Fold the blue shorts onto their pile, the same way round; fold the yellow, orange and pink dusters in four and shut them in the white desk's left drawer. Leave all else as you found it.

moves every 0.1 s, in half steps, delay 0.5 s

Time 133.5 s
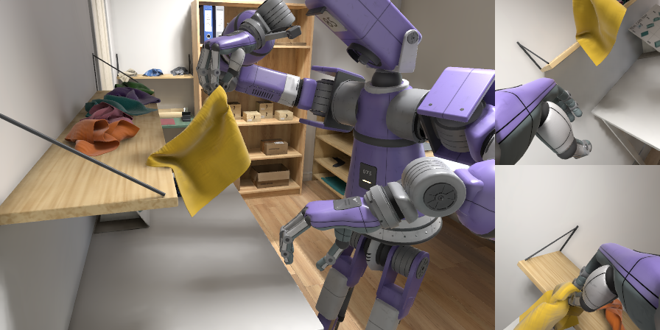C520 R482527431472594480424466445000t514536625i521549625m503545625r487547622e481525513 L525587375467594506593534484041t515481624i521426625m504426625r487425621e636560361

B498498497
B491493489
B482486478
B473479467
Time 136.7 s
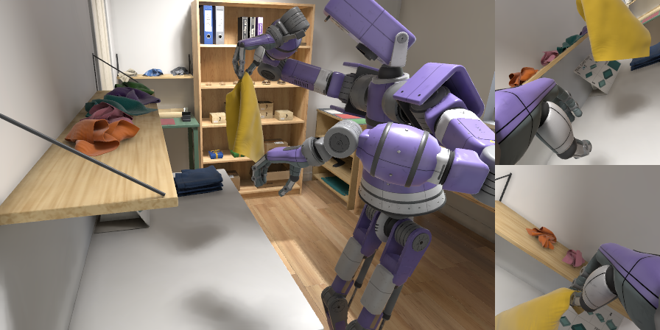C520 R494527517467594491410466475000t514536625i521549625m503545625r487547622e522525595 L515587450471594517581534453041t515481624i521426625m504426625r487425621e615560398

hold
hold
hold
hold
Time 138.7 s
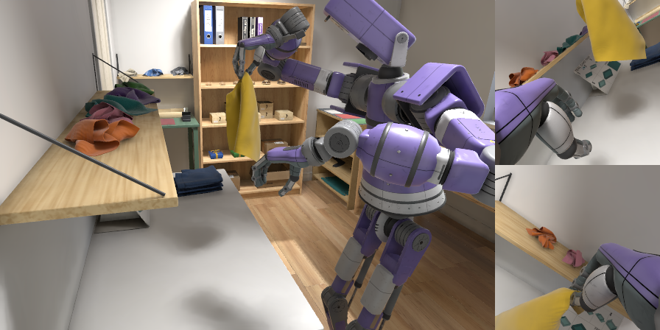C520 R495527517467594491410466475000t514536625i521549625m503545625r487547622e522525595 L515587450471594517581534453041t515481624i521426625m504426625r487425621e615560398

hold
hold
hold
hold
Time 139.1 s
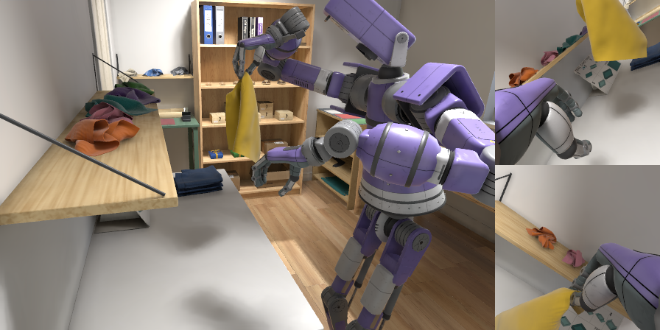C520 R495527517467594491410466475000t514536625i521549625m503545625r487547622e522525595 L515587450471594517581534453041t515481624i521426625m504426625r487425621e615560398

hold
hold
hold
hold
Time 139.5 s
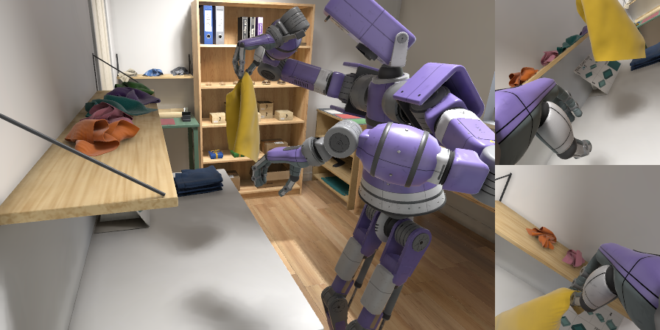C520 R495527517467594491410466475000t514536625i521549625m503545625r487547622e522525595 L515587450471594517581534453041t515481624i521426625m504426625r487425621e615560398

hold
hold
hold
hold
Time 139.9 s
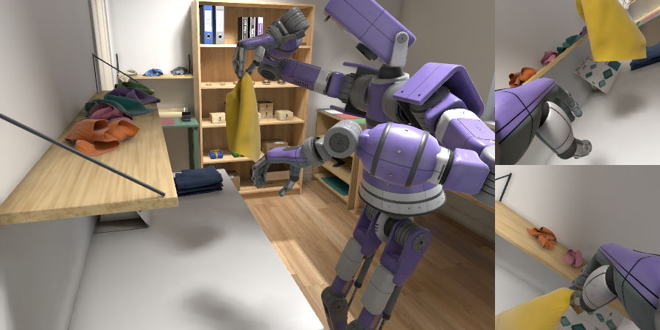C520 R495527517467594491410466475000t514536625i521549625m503545625r487547622e522525595 L515587450471594517581534453041t515481624i521426625m504426625r487425621e615560398

hold
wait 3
L496504511513502494500t500502500i500497500m500497500r500497500
L492506521527504486500t500503500
L491510527533506482500
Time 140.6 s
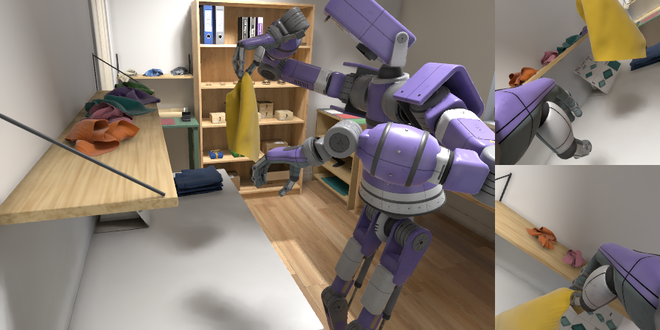C520 R495527517467594491410466475000t514536625i521549625m503545625r487547622e522525595 L515587450471594517581534453041t515481624i521426625m504426625r487425621e615560398

L490510529533506482500
L490510529533504482500
L490510529534504481500
L490512529536504482500
L490512529533506482500
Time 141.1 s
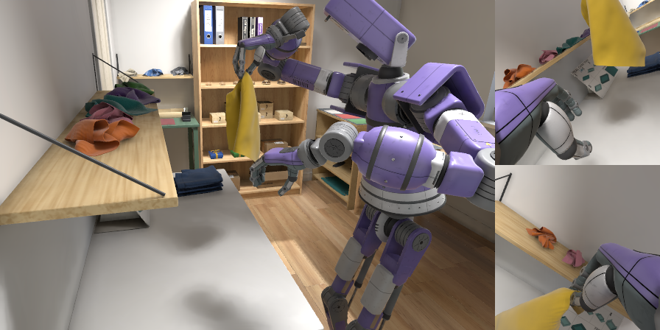C520 R495527517467594491410466475000t514536625i521549625m503545625r487547622e522525595 L515588453477593529583534455045t515483624i521423625m504423625r487422621e613561399

L490512529533506482500
L491512527533504482500
L490512529533504482500
L490512529533504482500
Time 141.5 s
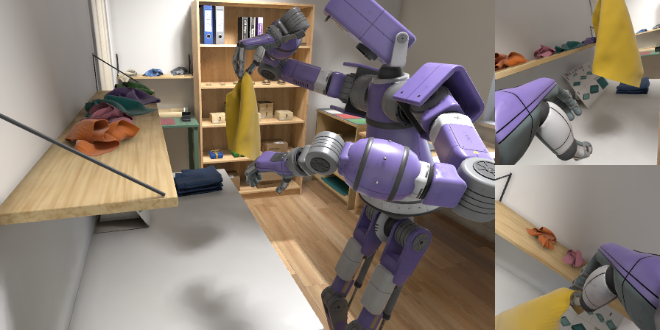C520 R495527517467594491410466475000t514536625i521549625m503545625r487547622e522525595 L513590460490586551586533460046t515484624i521423625m504423625r487422621e608567401

L490514529533504482500
L490514529533504482500
L492514530533506482500
L492514530533506482500
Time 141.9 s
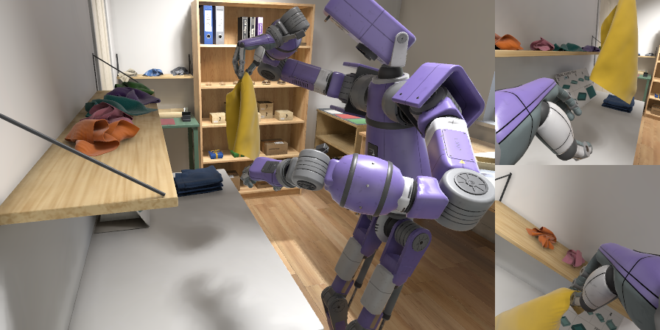C520 R495527517467594491410466475000t514536625i521549625m503545625r487547622e522525595 L512592467504569572589530466046t515484624i521423625m504423625r487422621e602576406

L491514532535504483500
L491514532535504483500
L491514532533504482500e481530533
L491514532533504482500e481528533
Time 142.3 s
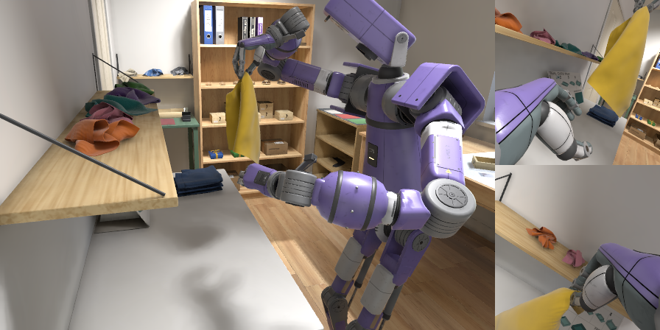C520 R495527517467594491410466475000t514536625i521549625m503545625r487547622e522525595 L510594473513552584591527469046t515484624i521423625m504423625r487422621e598581410

L493514533533506482500
L492516534534506481500
L492514534533504482500
L492516534533504482500e489544558
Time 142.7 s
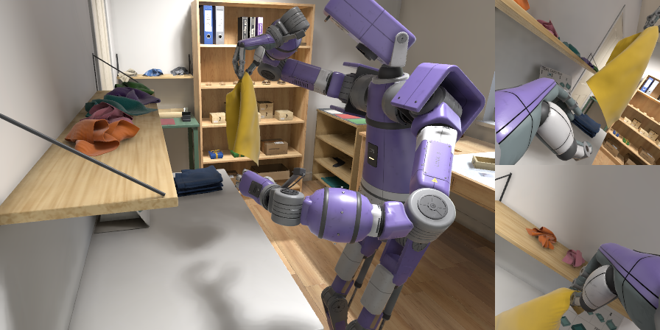C520 R495527517467594491410466475000t514536625i521549625m503545625r487547622e522525595 L509596480522525594593522472046t515484624i521423625m504423625r487422621e593591418

L494516534533504482500e491546567
L493516535534506481500e492544569
L493514535533506482500e491536567
L493516535533506482500e492536569
